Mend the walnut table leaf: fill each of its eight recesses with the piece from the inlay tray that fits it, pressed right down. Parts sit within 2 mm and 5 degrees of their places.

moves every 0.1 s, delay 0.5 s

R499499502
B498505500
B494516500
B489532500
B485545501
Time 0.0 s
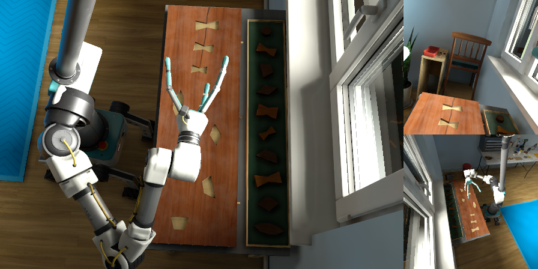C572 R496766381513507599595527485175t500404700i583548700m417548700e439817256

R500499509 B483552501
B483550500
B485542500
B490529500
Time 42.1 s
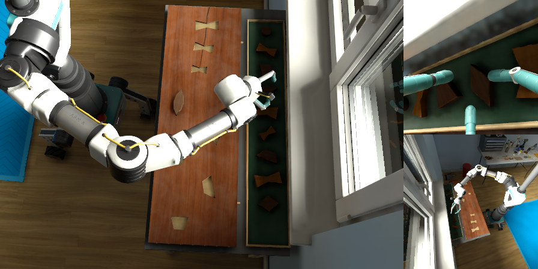C572 R555828396550577539439563452053t500467699i529516699m471517699e450752313

hold
hold
hold
R499500501t500502500i498499500m502499500
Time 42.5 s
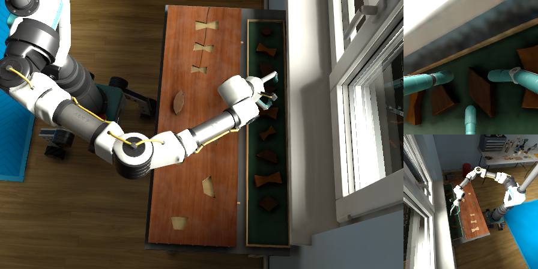C572 R558834398549578539439563452053t500467699i529516699m471517699e453756316

R499501501t500508500i493496500m507496500
Rt500501500i499499500m501499500
Rt500504499i495497499m506497499
Rt500502500i499499500m502499500
Rt500504500i497498500m504498500
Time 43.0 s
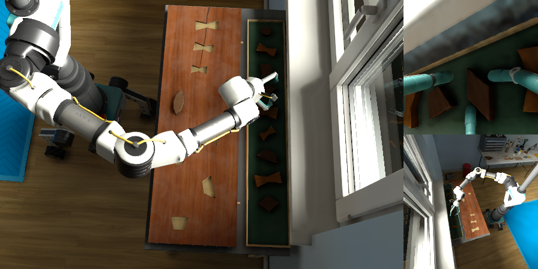C572 R558836398550577539439563452053t500467699i529516699m471517699e453757317

Rt500503501i497499501m503498501
Rt500503500m503498500
R499496501i496499499m504498499
R498493500t500502499i495498498m505498498
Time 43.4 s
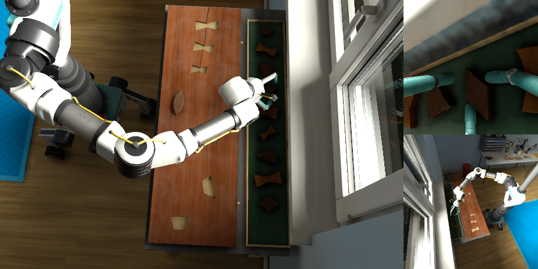C572 R558836398550577539439563452044t500471699i525514699m475514699e453758317

R494484497
R489475493500501500500
R486468490500502500500i496499499e489478485
R484467488500504501500
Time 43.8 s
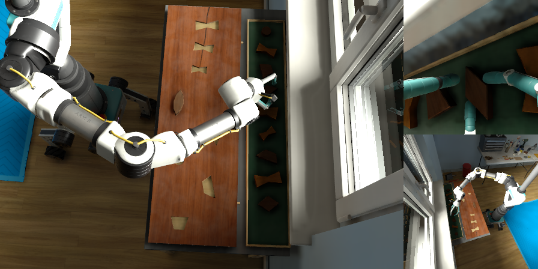C572 R558836398550577539439563452036t500477699i522512700m478512700e453758317

R484473488500510501500
R482482486500517501500
R480491486499524500500
R479495484499530500500
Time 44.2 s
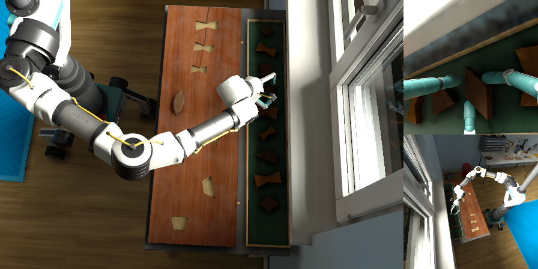C572 R556831397550577539439563452034t500478699i522511699m478511699e452755315

R478498483499534500500
R479498482500536501500
R479498482500537501500
R480498482500537500500e508483520
